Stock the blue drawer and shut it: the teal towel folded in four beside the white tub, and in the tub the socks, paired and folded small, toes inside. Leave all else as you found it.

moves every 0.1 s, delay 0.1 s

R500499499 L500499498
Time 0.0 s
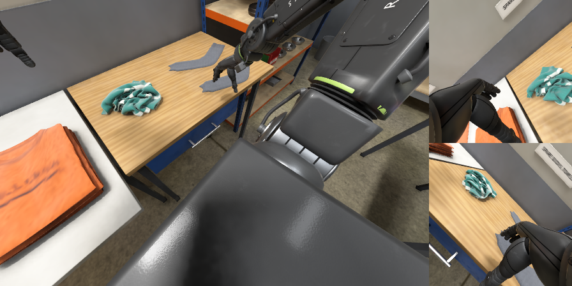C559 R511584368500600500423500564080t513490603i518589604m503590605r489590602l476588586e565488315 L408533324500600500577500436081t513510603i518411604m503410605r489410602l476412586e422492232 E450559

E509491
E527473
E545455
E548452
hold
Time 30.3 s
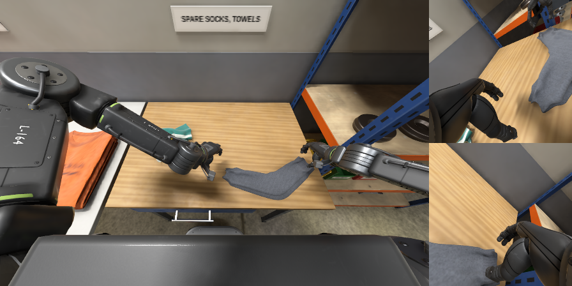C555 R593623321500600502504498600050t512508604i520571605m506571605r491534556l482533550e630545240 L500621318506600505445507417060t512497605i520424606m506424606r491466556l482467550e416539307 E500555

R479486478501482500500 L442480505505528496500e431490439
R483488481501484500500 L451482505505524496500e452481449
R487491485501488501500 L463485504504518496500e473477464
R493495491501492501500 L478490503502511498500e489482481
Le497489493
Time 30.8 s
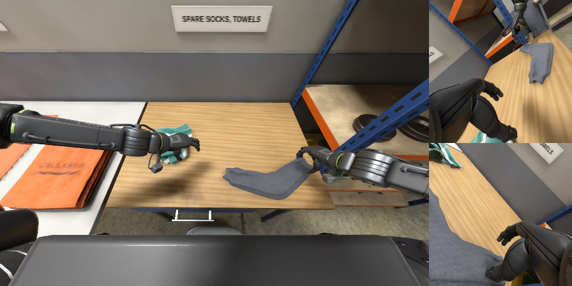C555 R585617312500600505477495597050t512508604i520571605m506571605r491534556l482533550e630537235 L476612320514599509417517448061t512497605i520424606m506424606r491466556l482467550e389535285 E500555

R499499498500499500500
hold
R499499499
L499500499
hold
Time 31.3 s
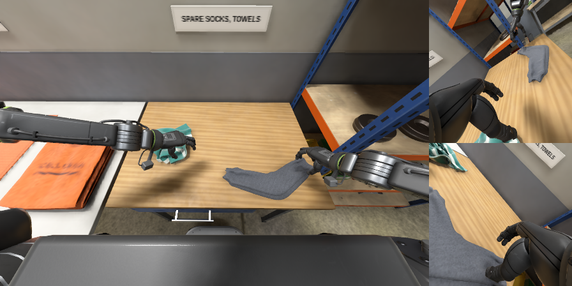C555 R584616311499600505474495596050t512508604i520571605m506571605r491534556l482533550e630536234 L473611321515598509414518452061t512497605i520424606m506424606r491466556l482467550e388532282 E500555

B499496500
B495486500
B491472499
B487460499
B484451499
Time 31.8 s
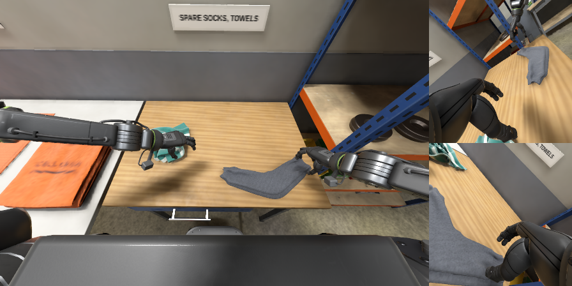C555 R585616310500600505474495596050t512508604i520571605m506571605r491534556l482533550e633536234 L474611320516598509415518451061t512497605i520424606m506424606r491466556l482467550e390532282 E500555

B482447499
B483449499
B485455500
L496500500500500499500 B489465500
B493479499
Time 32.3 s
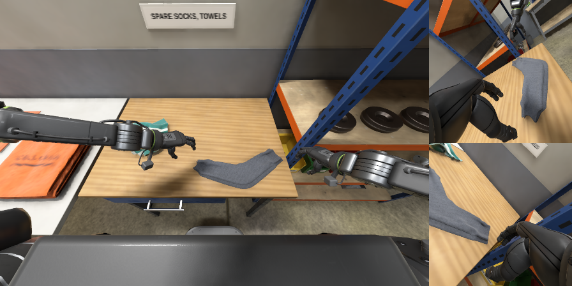C555 R583617311499600505474495596050t512508604i520571605m506571605r491534556l482533550e629536235 L473611321515599509414517451061t512497605i520424606m506424606r491466556l482467550e387532283 E500555

hold
hold
hold
hold
L504499498
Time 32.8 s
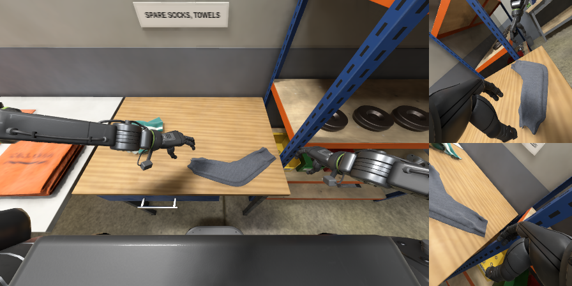C555 R584616311499600505474495596050t512508604i520571605m506571605r491534556l482533550e631536235 L473611321516598509415518451061t512497605i520424606m506424606r491466556l482467550e388532282 E500555

hold
hold
hold
L499504500500505501500t500502500i500498500m500498500
L501508499500510501500t500505500i500495500m500495500
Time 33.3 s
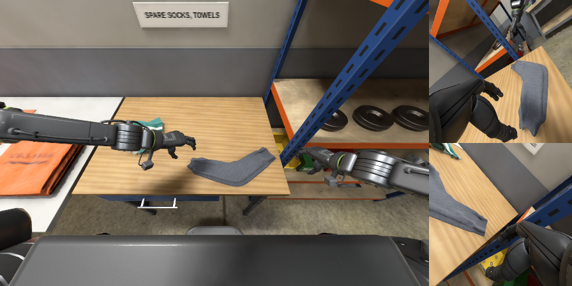C555 R584616311499600505474495596050t512508604i520571605m506571605r491534556l482533550e630536235 L473611321516598509414518451061t512497605i520424606m506424606r491466556l482467550e388532283 E500555

L502511500499513502500e516488516
L502511500499513502500e514494514
L501511502500513503500e509503511
L502511502500513502500e500517506
L502510500500514502500
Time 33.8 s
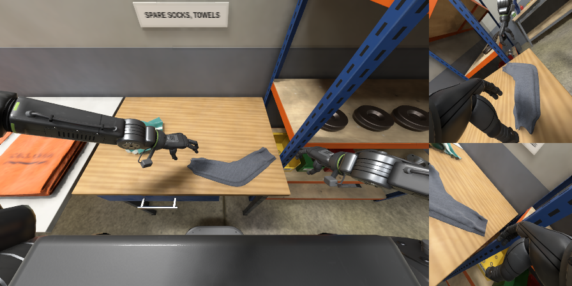C555 R584616311499600505474495596050t512508604i520571605m506571605r491534556l482533550e630536235 L474615321514599505407515466070t512502605i520420606m506419606r491466556l482467550e393529288 E500555

L503510499500514501500
L502514500500518502500
L503519501499523503500
L504523501499527504500
L506526501500528503500
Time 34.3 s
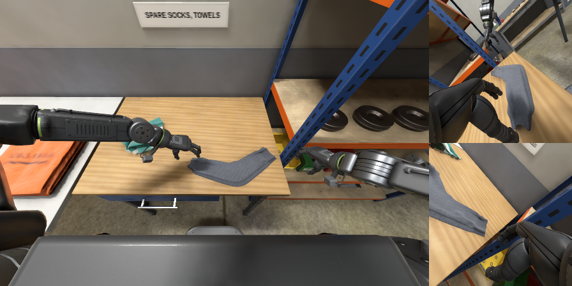C555 R584616311499600505474495596050t512508604i520571605m506571605r491534556l482533550e630536235 L475620322511599502402511486071t512502605i520420606m506419606r491466556l482467550e392543289 E500555

L505521501500521502500
L503512500501512501500
hold
hold
hold
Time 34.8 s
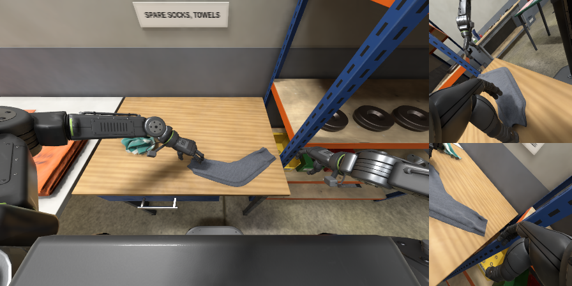C555 R584616311499600505474495596050t512508604i520571605m506571605r491534556l482533550e630536234 L477629322507600499402507517071t512502605i520420606m506419606r491466556l482467550e396552294 E500555

L499499499500500500500
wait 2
L500502499
L500511499
L500520499
L500526499
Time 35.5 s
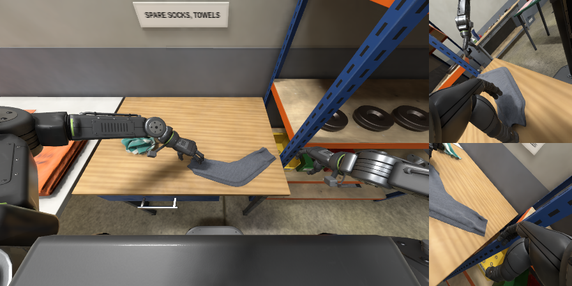C555 R584616311499600505474495596050t512508604i520571605m506571605r491534556l482533550e630536235 L477630322507600499402507517071t512502605i520420606m506419606r491466556l482467550e396553294 E500555

L501526499
L500519499
L500511499
L500505499
L500503499
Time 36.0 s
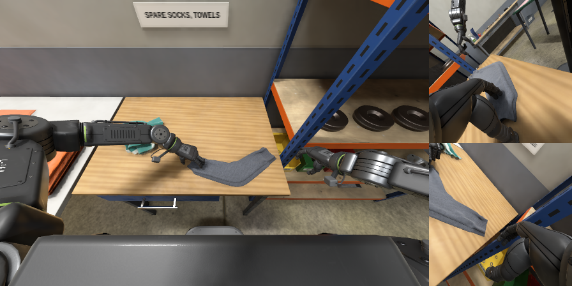C555 R584616311499600505474495596050t512508604i520571605m506571605r491534556l482533550e630536234 L477639322507600499402507518071t512502605i520420606m506419606r491466556l482467550e398559295 E500555

L500503499
Lt500497500i500502500m500503500
L500503499t500491500i500508500m500509500
L501503499t501488500i500510500m500512500
L502503498t500486501i500510500m500512500
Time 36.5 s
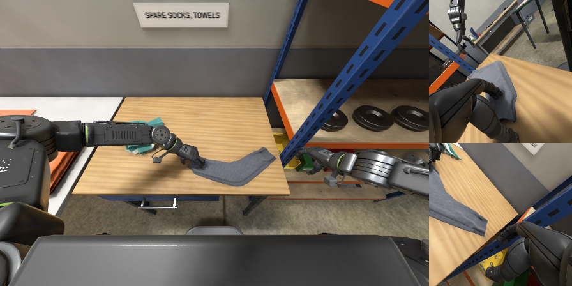C555 R584616311499600505474495596050t512508604i520571605m506571605r491534556l482533550e630536235 L477640323507600499402507517069t512503604i520422606m506422606r491466556l482467550e399559295 E500555

L503503498t500486501i500510500m500512500
L503503498t500486501i500510500m500512500
L503503498i500511500m500513500
L502503498i500513500m500513500
L502503498t501491499i500514499m500512499
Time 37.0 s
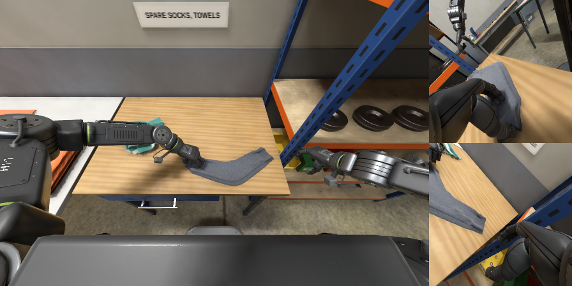C555 R584616311499600505474495596050t512508604i520571605m506571605r491534556l482533550e630536235 L478640323507600499402507517043t512494605i520438606m506439606r491466556l482467550e400559296 E500555

L502503498t501492499i500508499m500506499
L502503498t501490499i500506499m500505499
L502503498t500488500
L502502498t500488500
L501502498t500488500m500501501
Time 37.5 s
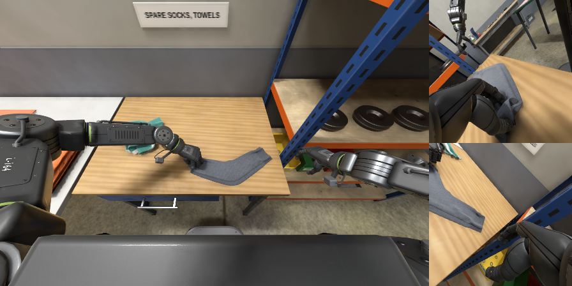C555 R584616311499600505474495596050t512508604i520571605m506571605r491534556l482533550e630536235 L480640322507600499402507517021t513483604i520450605m506450605r491466556l482467550e400560297 E500555

L502503498t500495499i499503500m499503500
L502503498t501488496i499508498m499508498r500500497l500500498
L502503498t502481492i498513496m499512495
L502503498
Lm500508497r500500498l501500498
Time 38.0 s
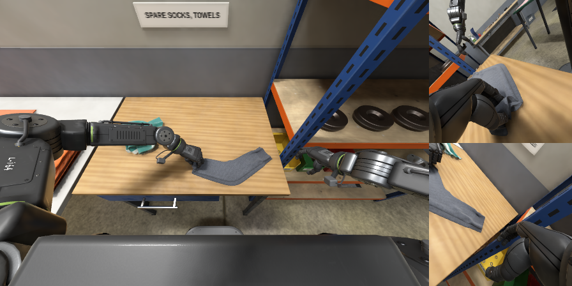C555 R584616311499600505474495596050t512508604i520571605m506571605r491534556l482533550e630536235 L481640322507600499402507517003t513471603i519455604m505456604r491466554l482467549e401560297 E500555

L501503498t502487496i498506498m500506498r500500498
L502503498t501494499i499503500m499503500r500500498l501500498
L502503498t501495499i500502500m499502500r500500498l500500498
L503503498t501496499r500500498
L503503498t501499500i501499501m500500501r500499499l500499500
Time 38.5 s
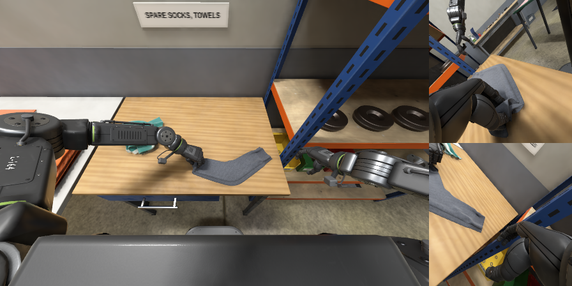C555 R584616311499600505474495596050t512508604i520571605m506571605r491534556l482533550e630536235 L482640322507600499402507517003t512474604i519459604m505458604r492466551l483467546e402560298 E500555

L503503498r500499502l500500502
L503503498r500500503l500500503
Lt501494499i500499500m500500501r500500503
Lt501486497i499503499m500503499r500500501
L501503498t502478493i498506498m499507497r500499498l500500499
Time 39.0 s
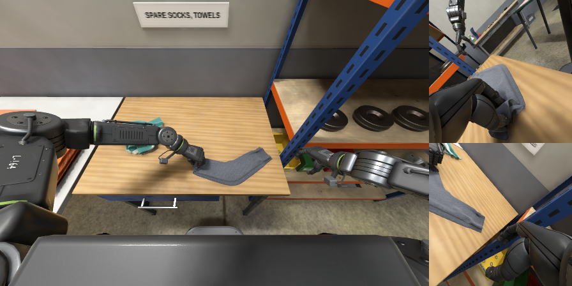C555 R584616311499600505474495596050t512508604i520571605m506571605r491534556l482533550e630536235 L484640322507600499402507517004t512476605i519460604m505460604r492466553l482467548e403560298 E500555

Lt503475490i497509496m499508495l501500498
Lt503475490m499509495
Lm500509495r500500498l501499498
Li500510495r500500498
Lt504474490l500500498
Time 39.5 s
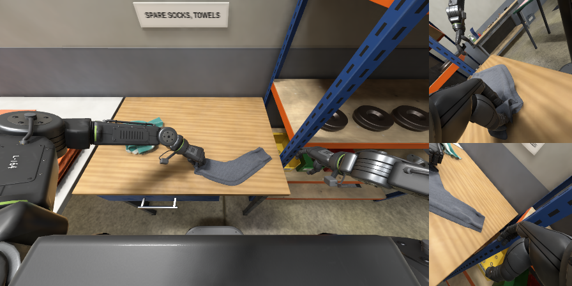C555 R584616311499600505474495596050t512508604i520571605m506571605r491534556l482533550e630536235 L484640321507600499402507517001t512474605i516460604m506461604r492465551l483466546e403560299 E500555

Lr500499498l500500498
Li501510496
L500500500r500499498
L501496499500500502500l500499499
L504490498500500504500m499510495
L511479497501499507500
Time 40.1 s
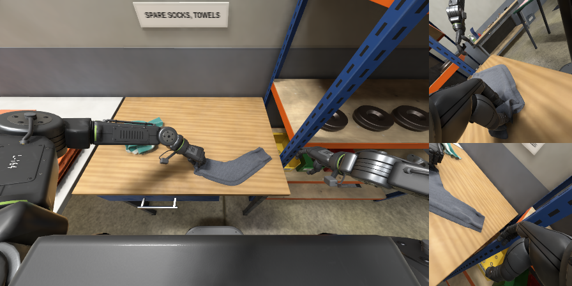C555 R584616311499600505474495596050t512508604i520571605m506571605r491534556l482533550e630536235 L484640321507600499402507517001t512474605i518461604m505460604r492464547l482466543e403559299 E500555

L518468497502498510500
L528463495502497513500t503473490e535447523
L536463495502497515500e550446525
L544470494502496516500e565449524
L551481494502495516500i497510495m500510494e575458520
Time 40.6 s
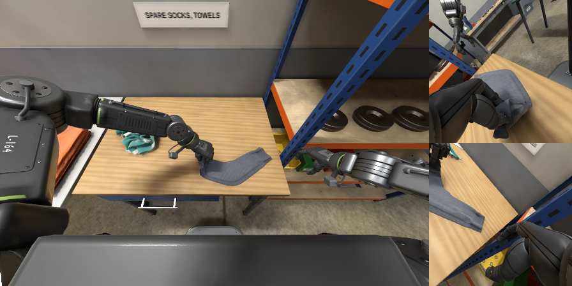C555 R584616311499600505474495596050t512508604i520571605m506571605r491534556l482533550e630536235 L493628320491600501401491515001t512474605i519461604m504461605r492464547l482465543e414543306 E500555

L552495493502495516500e575478516
L550509493502495515500e568504513
L541520494502496512500t503472489i495509496m499511494e554526510
L532528496501497509500e538539507
L522528497501498506500e524541504
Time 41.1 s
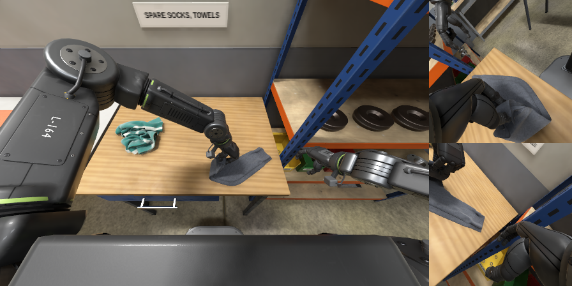C555 R583616311499600505474495596050t512508604i520571605m506571605r491534556l482533550e629536235 L512626318468595502406468508001t513474605i521461604m505461605r492464547l482465543e443536314 E500555

L513525498i498511495e513536501
L507517498501499502500e505525500
hold
Li498511495
hold
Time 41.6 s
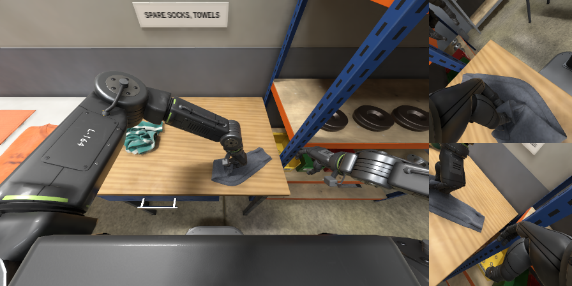C555 R583616311499600505474495596050t512508604i520571605m506571605r491534556l482533550e630536234 L519635317462592501408462505001t512474605i518461604m506461605r492464547l482465543e450549314 E500555

hold
hold
Li496510495
hold
Lt503471489
Lm497511494
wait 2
Lt502479492i498504498m498504496r500500501l500500501
Lt500494497i500490501m500491499r500501503l501502505
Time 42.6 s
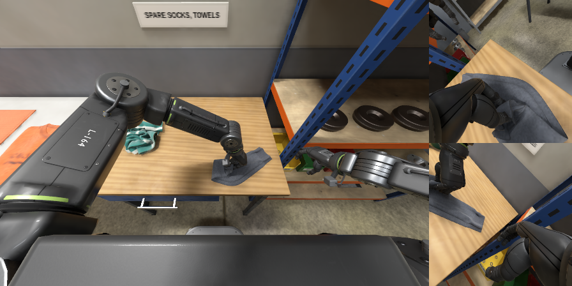C555 R584616311499600505474495596050t512508604i520571605m506571605r491534556l482533550e630536234 L519636317462593502408462505001t513474606i520461605m506461605r492464547l482465543e450549315 E500555

Lt500505499i500483501m501480501r500502507l500502504
Lt500509499i499482500m500482500l500501506
Li499486499m499487500l500500503
Li500494500m499496500l501501502
Lt500501500r500500502l500500501
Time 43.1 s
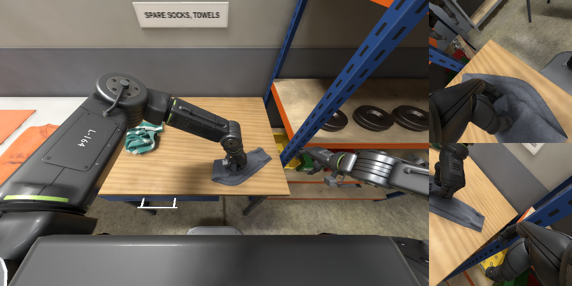C555 R584616311499600505474495596050t512508604i520571605m506571605r491534556l482533550e630536234 L519636317462593502408462505027t513480604i520441605m505440605r492466554l482467549e450549315 E500555

L500498499t500502500i500498500m500499500l500500501
L502489498t500503501i500497500m500497500e498501500
L506478498e496500500
L511472500500498499500
L515471503501495497500t500502500i500498500m500498500
